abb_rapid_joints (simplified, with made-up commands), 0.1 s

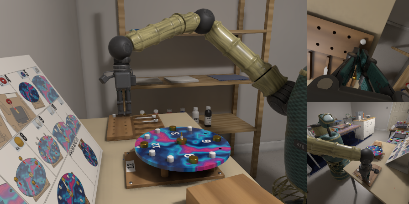R joints 142 29 34 88 -43 -74 35, 798 -243 41, -1 -1 -100, -9 -100 1, 6. Torso joints 246. Camera 889 598 284, -23 -94 -25, -97 24 -2
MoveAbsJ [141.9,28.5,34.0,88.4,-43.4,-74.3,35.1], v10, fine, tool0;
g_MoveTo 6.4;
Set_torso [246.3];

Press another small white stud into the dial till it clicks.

MoveAbsJ [143.3,27.3,35.1,88.0,-42.0,-76.0,36.0], v150, fine, tool0;
g_MoveTo 4.1;
